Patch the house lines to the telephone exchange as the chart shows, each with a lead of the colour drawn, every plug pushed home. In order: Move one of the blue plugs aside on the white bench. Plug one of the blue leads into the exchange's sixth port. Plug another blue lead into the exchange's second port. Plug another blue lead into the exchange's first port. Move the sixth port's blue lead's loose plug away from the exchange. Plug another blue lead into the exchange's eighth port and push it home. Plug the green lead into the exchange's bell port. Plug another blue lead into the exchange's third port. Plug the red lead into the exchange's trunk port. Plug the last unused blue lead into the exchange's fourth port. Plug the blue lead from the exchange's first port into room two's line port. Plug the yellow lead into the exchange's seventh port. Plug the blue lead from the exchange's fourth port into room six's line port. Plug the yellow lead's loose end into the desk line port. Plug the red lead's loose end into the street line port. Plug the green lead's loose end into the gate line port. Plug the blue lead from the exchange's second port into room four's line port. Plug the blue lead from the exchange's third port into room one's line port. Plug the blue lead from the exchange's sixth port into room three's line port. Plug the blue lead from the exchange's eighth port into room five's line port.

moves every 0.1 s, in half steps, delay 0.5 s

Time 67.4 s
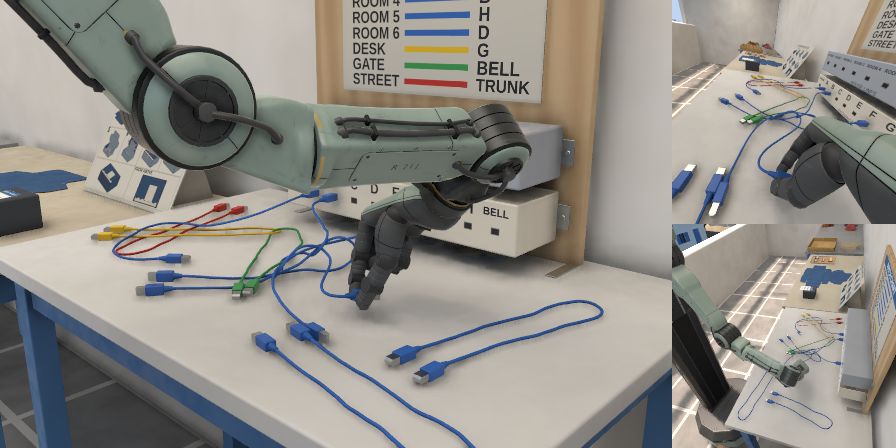C516 R507587464462592489469499595001t521541649i522567650m508554576r487552567e468517404

hold
hold
Rt500513496i501488496
Rt500505499i500495499
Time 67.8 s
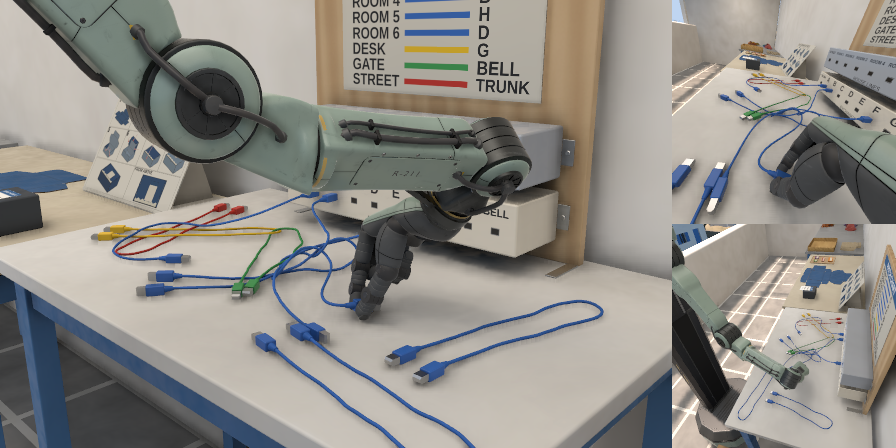C516 R507589464463592489470499595001t522541649i522567650m508554576r487552567e468517404

Rt500499500i501500500
Ri501500500
Rt500499500i501500499
Rt500498500i500500499
Rt499496500i499502499
Rt499492500i499506500m500500502r500499503
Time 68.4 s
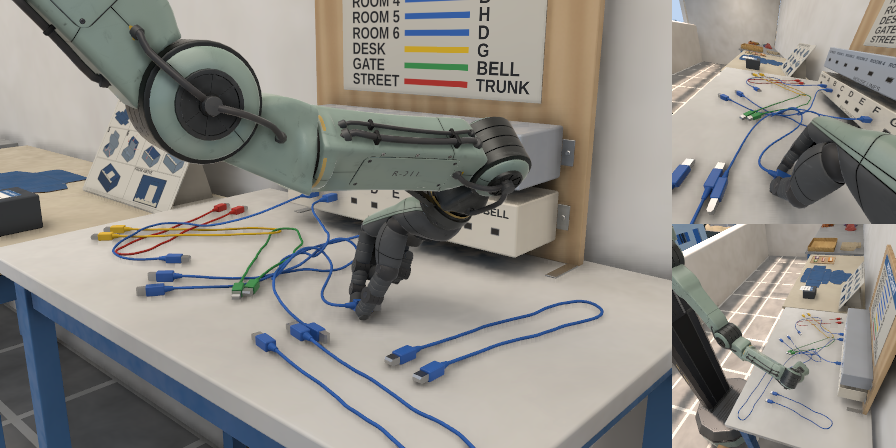C516 R507589464463592489470499595001t522541649i522568650m508554576r487552567e468517404

Rt498489500i498511500m500498508r500498507
Rt497488500m500499505r500497508
Rt496490500i499505500m500499508r500498508
Ri500501500m499500506r500499505
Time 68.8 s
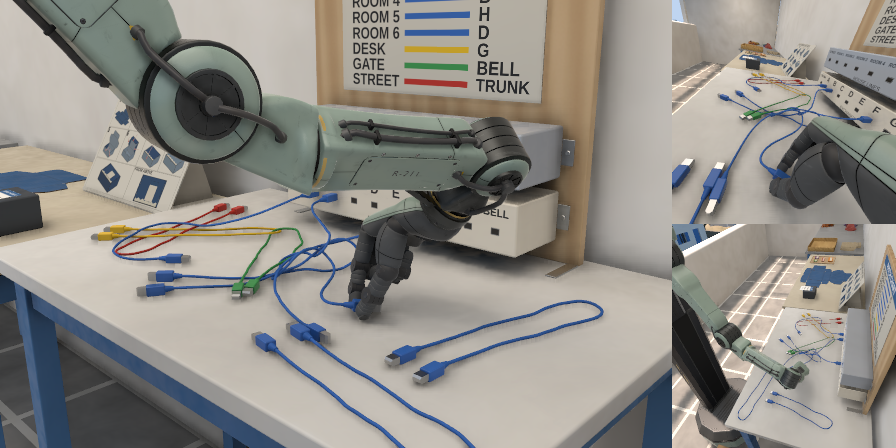C516 R507589464463592489470499595003t522540649i522570650m508554576r487552567e468517404

Rt496495500i500499500m499500506r500500503
Rr500500502
R500500498t497497500m500500502
Rt497498500
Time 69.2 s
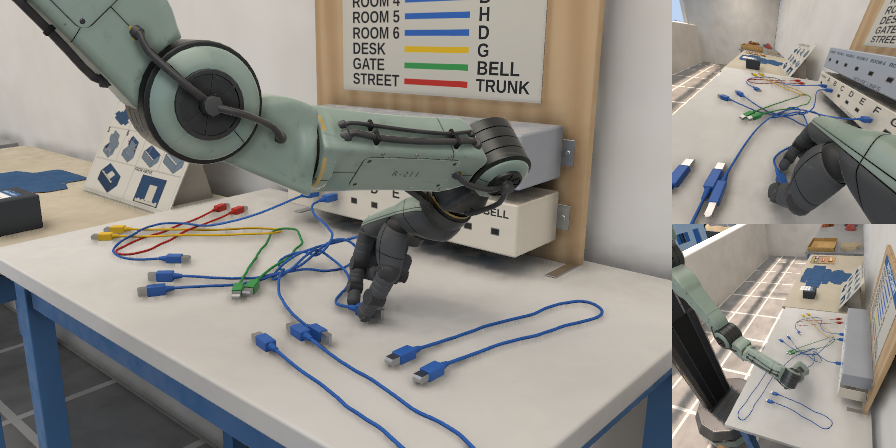C516 R507589464463592489470499595016t521531649i520581650m508553582r487549575e468517404

R502498500t497500500m500500501
R500486500
R500468498500500498500t499502501
R503458492502498496500t502504501
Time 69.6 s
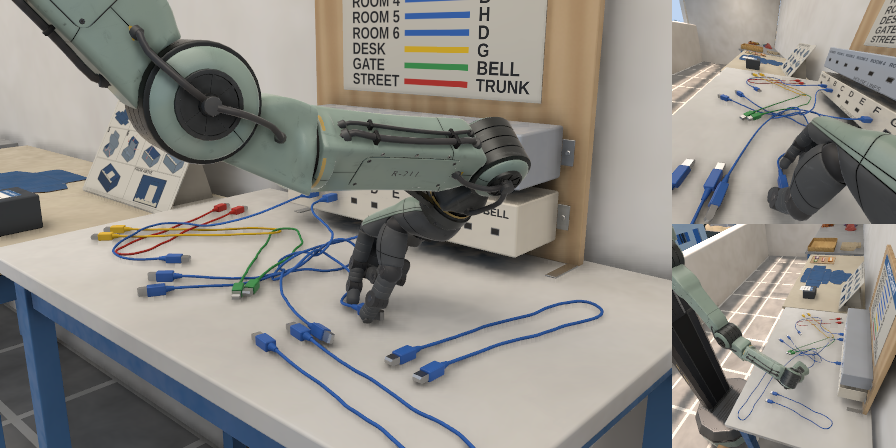C516 R507589464463592489470499595019t520529648i520581650m508553588r487548579e468517404

R504456484507496493500
R509468467516492484500t502503500
R516482447525486474500
R519494430530480465500
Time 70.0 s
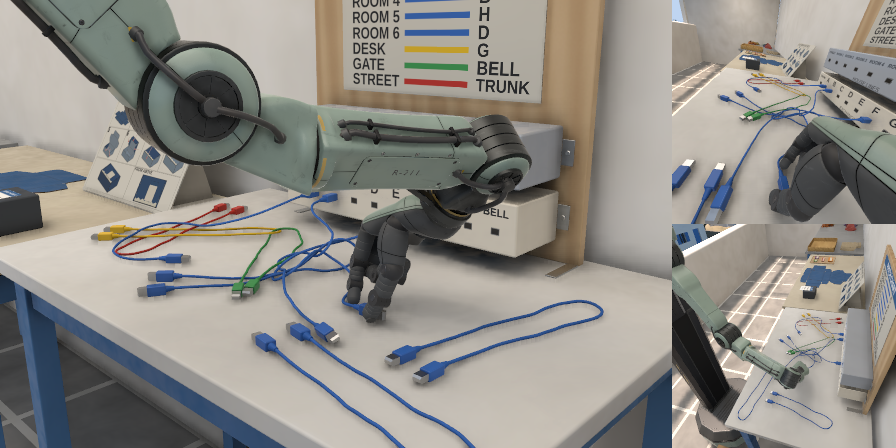C516 R507587464463592489470499595020t517528648i520581650m508552589r487548580e468518404

R520502420533478457500
R515506417533478453500
R508508420529478451500
R503510428523478452500
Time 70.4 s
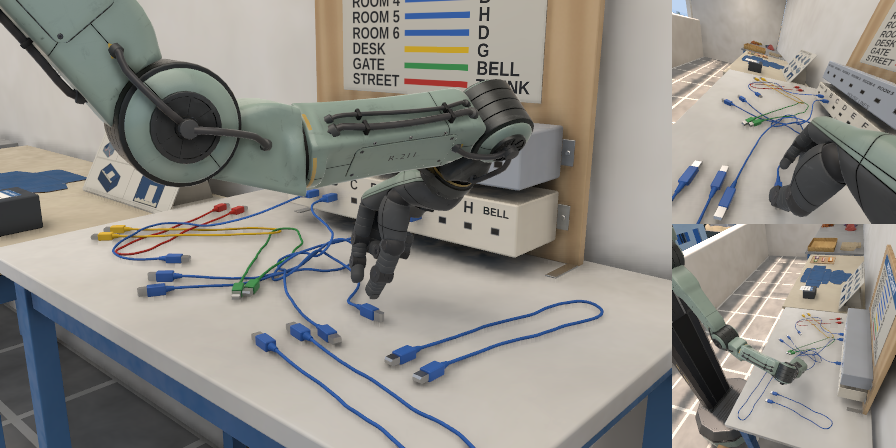C516 R509579460471595494466496594016t519531649i520581650m508552589r487548580e463522400

R500508440519482456500
R501508454514488465500
R501506470508492477500
R502502484505494488500
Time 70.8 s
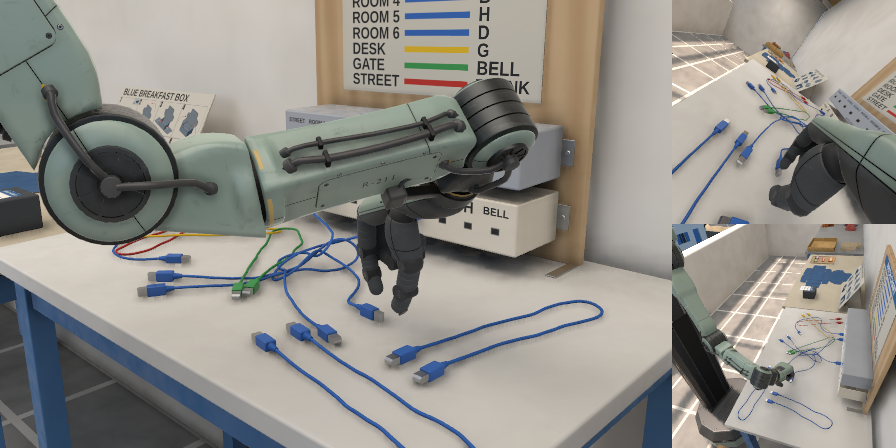C516 R514578445500599516450486585015t519532649i520581650m508552589r487548580e452530387

R500502496500498496500
R500502500
hold
hold
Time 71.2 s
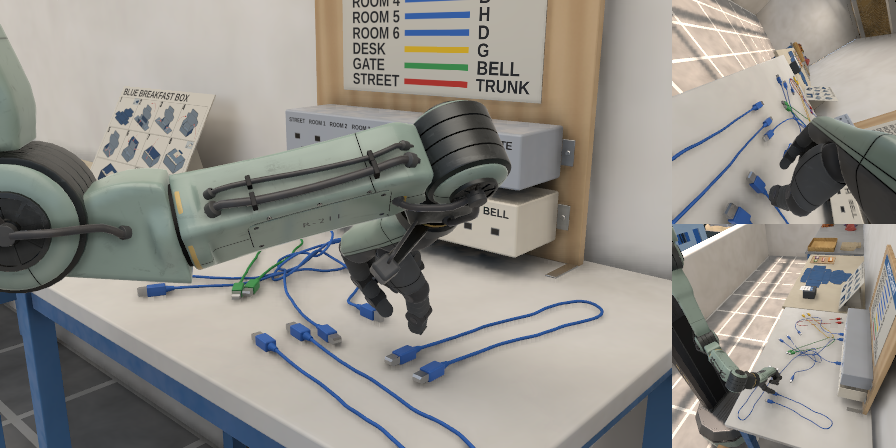C516 R516579431530589534435493575015t519532649i520581650m508552589r487548580e438536379

R500512502500504500500
R502524504500510502500
R502532504500510502500
R500532504500508500500
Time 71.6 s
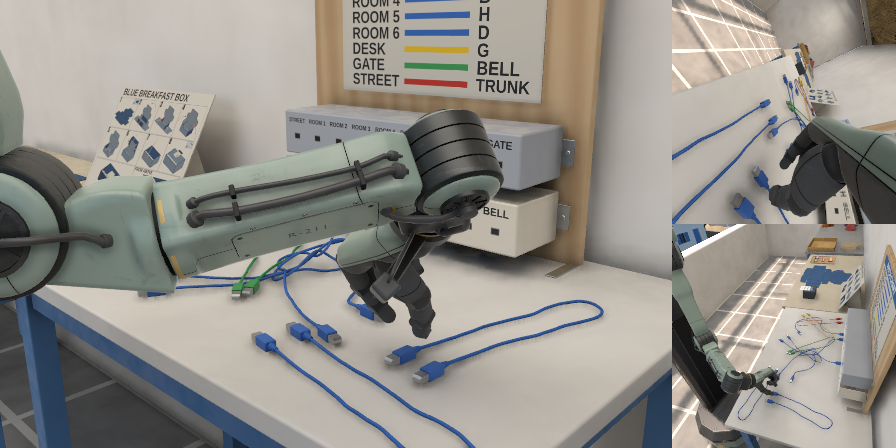C516 R517580430532587536433494574015t519532649i520581650m508552589r487548580e437536378

R500528502
R500526500500502500500
R500516500
Rt502499500
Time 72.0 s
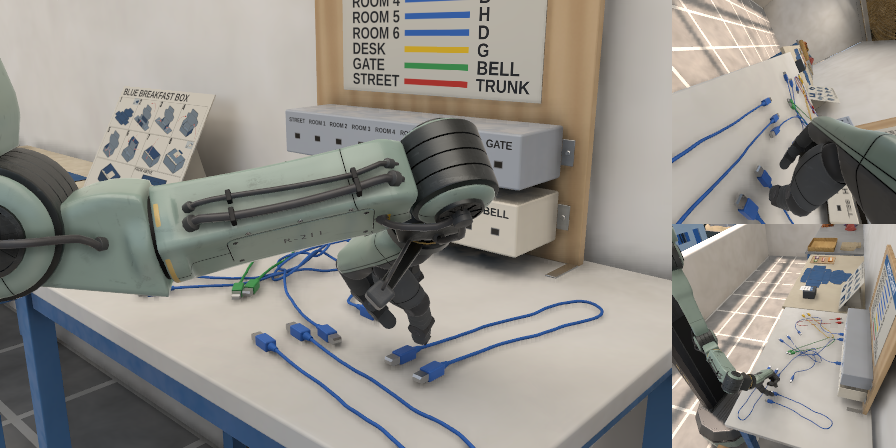C516 R517583431533588534437494577015t519532649i520581650m508552589r487548580e436537378

hold
Rt505498500
Rt504500501i500498500
Rt503503501i500495500
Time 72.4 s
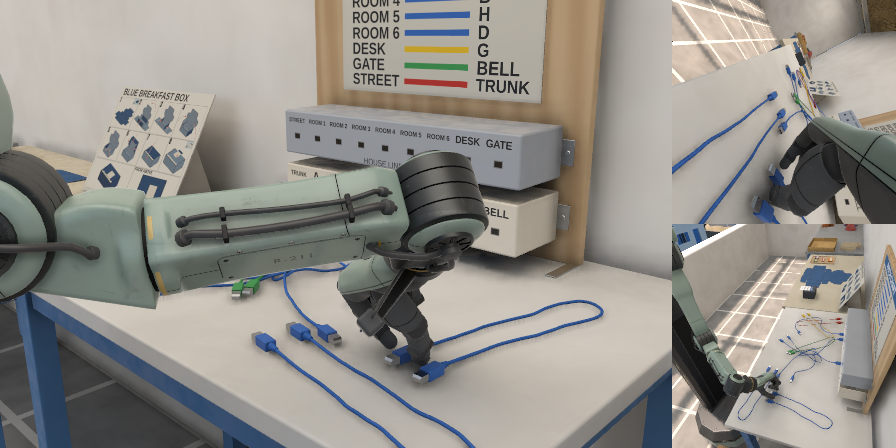C516 R517588431534588533439494579014t518533649i520581650m508552589r487548580e435537378

Ri500495500
Rt503505500i501494500
Rt503506500i501494500
Rt503506500i501494500
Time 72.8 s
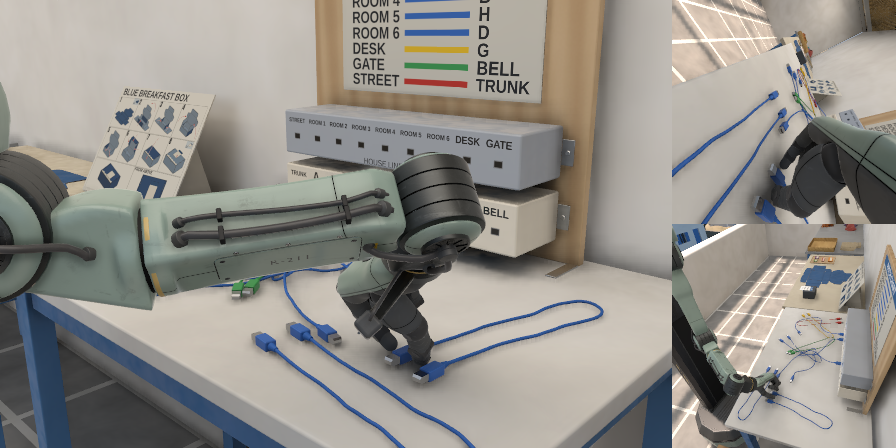C516 R517589431535588533439495579014t517533648i520581650m508552589r487548580e434537378

Rt503506500i501494500
Rt503507500i501493500
Rt503507500i501493500
Rt503504499i501495498
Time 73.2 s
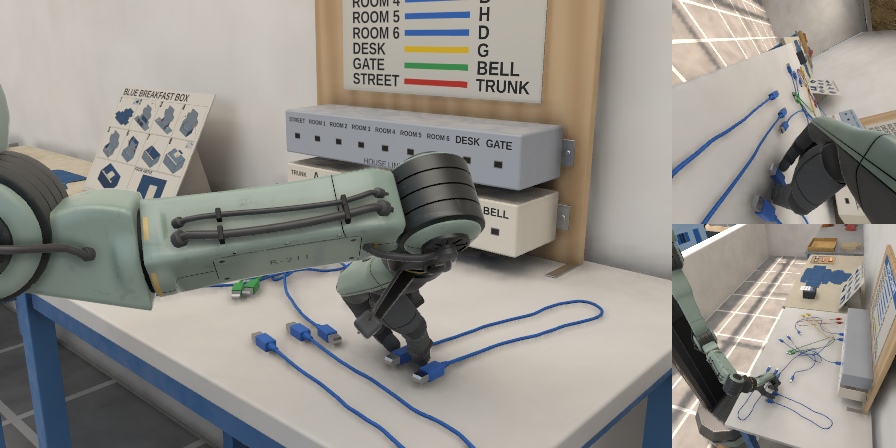C516 R517589430535588533439495579010t517535649i521575650m508552589r487548580e434537378

Rt503509497i502490496m500500498r500500498
Rt504514495i503484494m500500496r500500496
Rt504516495i503482494
Ri503482494m500500496r500500496
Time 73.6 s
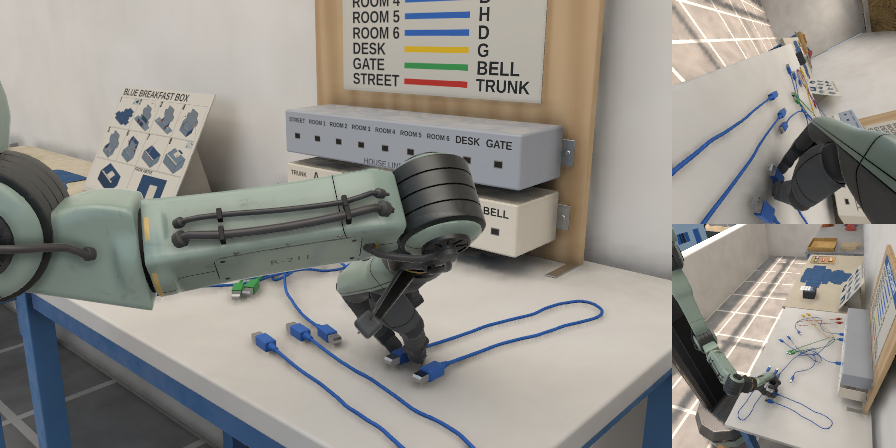C516 R517588431535588533439494579003t517539649i521571651m508552589r487548580e435537378

Rm500500496r500500497
Rt503515495r500500497
Rm500500496r500501497
Rt503514496i503483494m500500496r500501497
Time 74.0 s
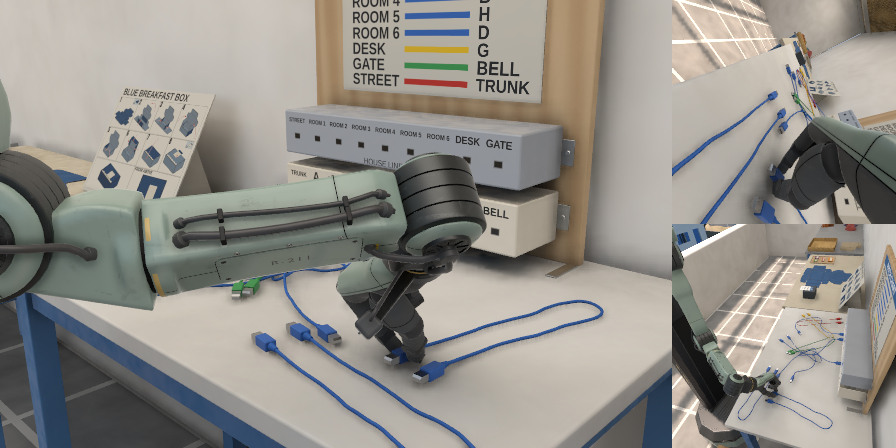C516 R517589431534588534439494579001t518541648i522570651m508553586r487548577e435537378

R502508500493506505500t502512497i502485495r500501497
R502506502489512513500t502511497i502486495m500500497r500501497
R504506504484518520500t502510497i502487496m500501497
R506504505481524526500t503509497i502488496r500501498
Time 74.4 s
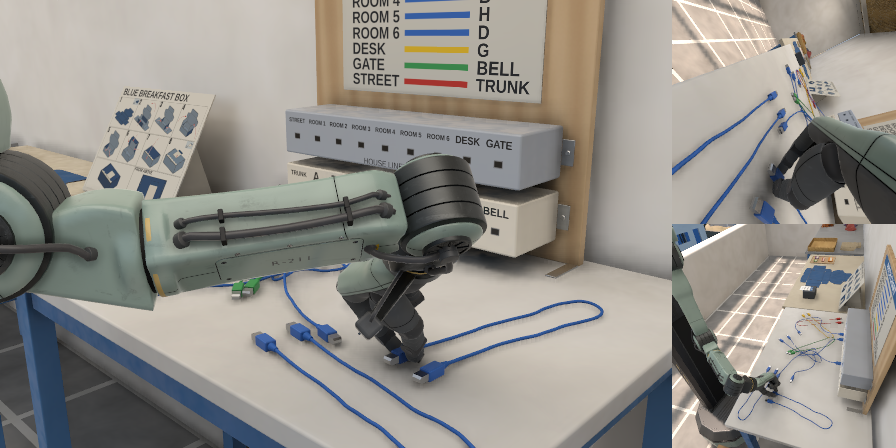C516 R517589431534588534439493579001t518542648i522570651m508553582r487548573e435537378

R508504505481526530500t503509498r500502499
R508504503483526530500i501489497
R508504503483526530500
R508506503485526533500i502490497
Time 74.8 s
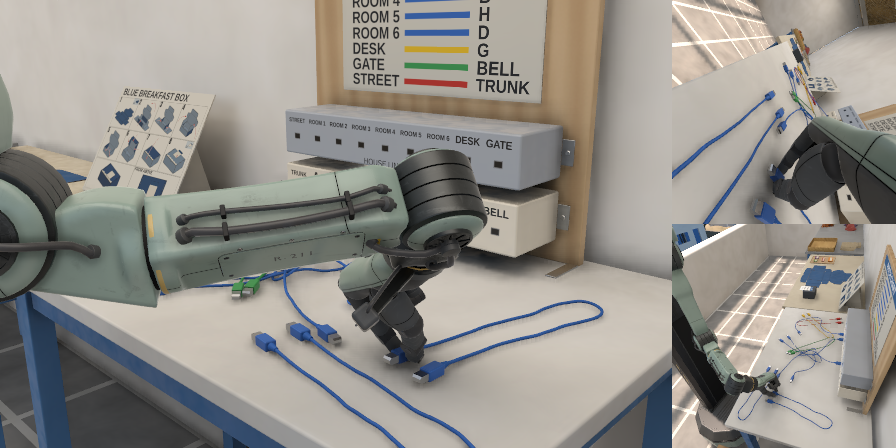C516 R517589431532590529443493582001t517541649i521570651m508553578r487550569e435537379

R506506501486528535500t505509498
R506506501488528535500
R506506501492526535500
R506508499495526534500i501491497
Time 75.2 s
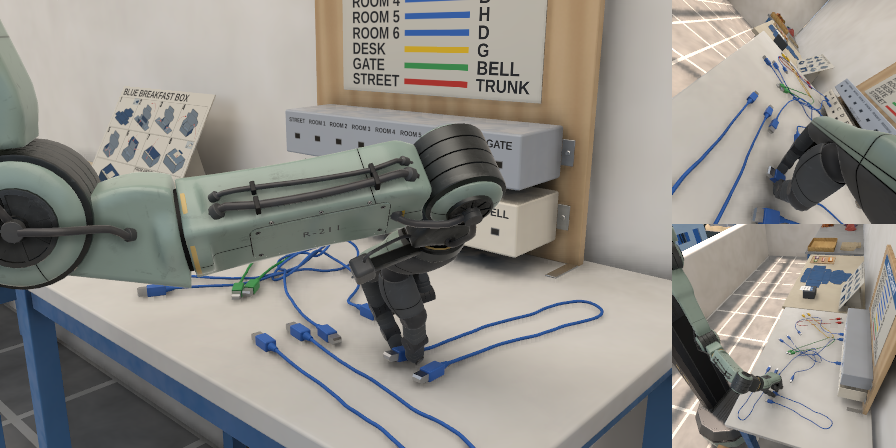C516 R517588431515598512460495592002t516541648i521569651m508554576r487552568e441535381

R504508498494526536500
R502508498496526536500
R504510496498528536500
R502512496500528536500
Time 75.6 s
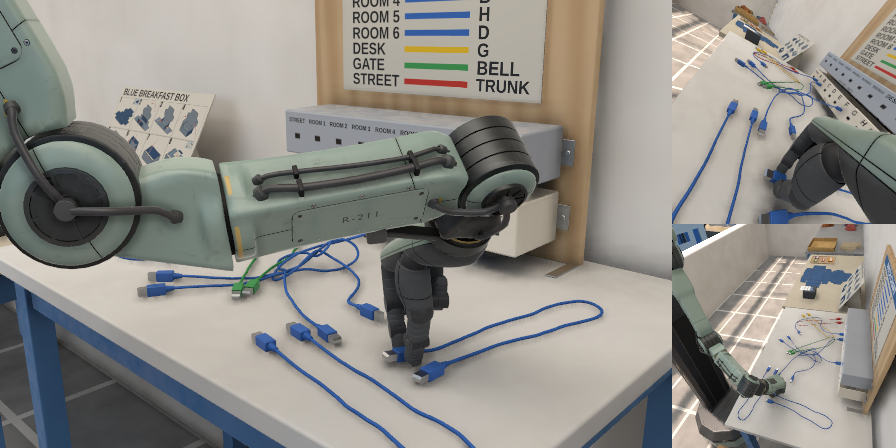C516 R518588432492600501480497598002t516541649i522569651m508554576r487552568e450532383

R501512494502526536500
R499514494502526534500
R498514496503522528500t504506499
R496512498504516521500
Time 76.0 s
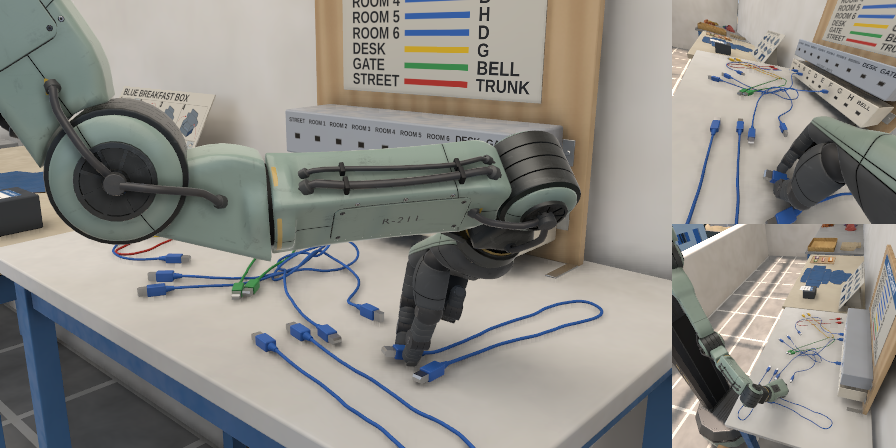C516 R519588432464593502503499600001t516542648i522570651m508554576r487552568e461526384

R496510498503510512500
hold
hold
hold
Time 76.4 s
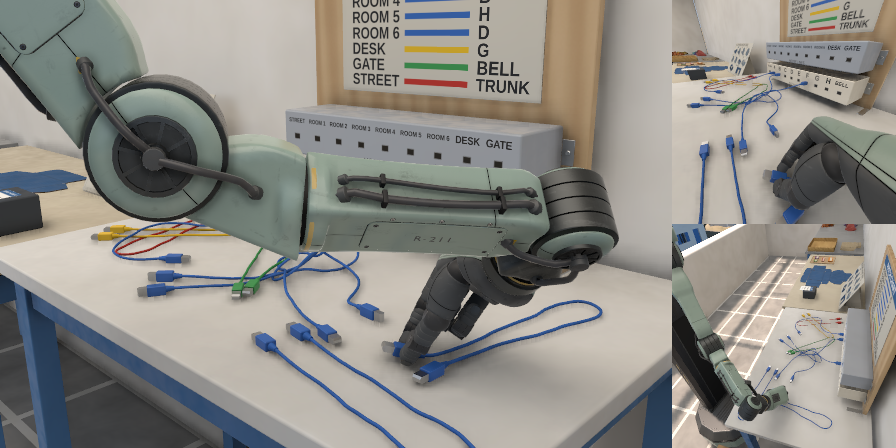C516 R519588431445583510520501598001t518542648i522571651m508554576r487552568e467523383

Rt500507498
Rt500504499i501494498
R494504497t500501500i500499500
R494502497t500499500i500501500
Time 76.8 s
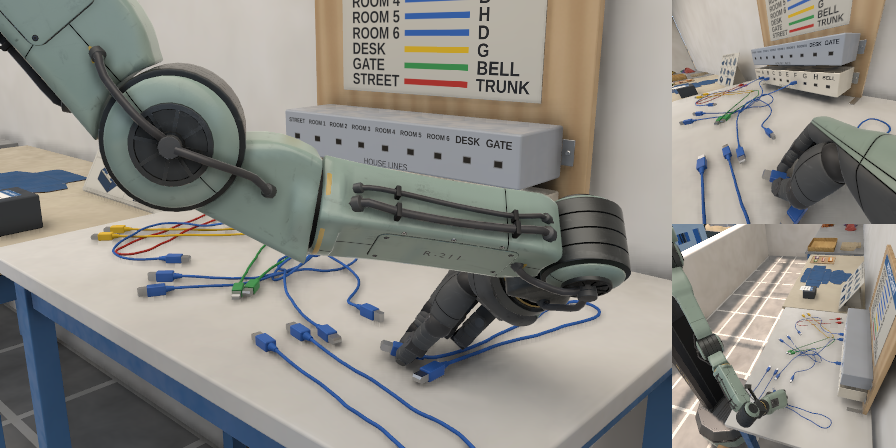C516 R519589431438576516527502596001t519542649i522570651m508554576r487552568e470521382

R496500498
R498500498t500498500i500500499
Rt500498500
Rt500496500i499503500
